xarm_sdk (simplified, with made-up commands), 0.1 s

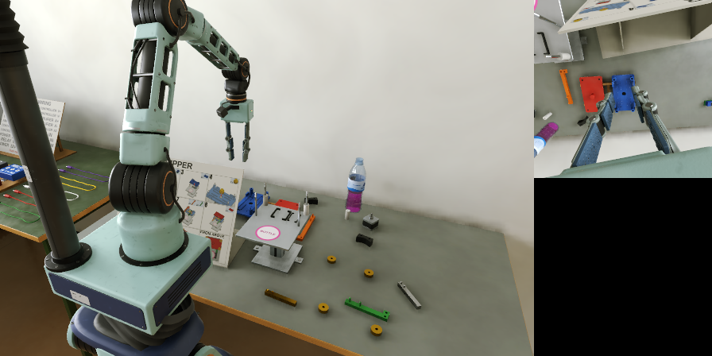R 516 44 259, -1 0 -100, -17 99 0, 36. Base. Camera -459 -486 743, 81 35 -46, 40 -92 0
arm.set_servo_cartesian([516.2, 44.3, 259.1, 179.8, -0.5, -170.1])
arm.set_gripper_position(221)
base.move(0.0, 0.0, 0.0)

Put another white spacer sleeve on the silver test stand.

arm.set_servo_cartesian([521.4, 104.4, 249.2, 179.6, -0.2, -170.0])
base.move(-0.1, 0.0, 0.0)
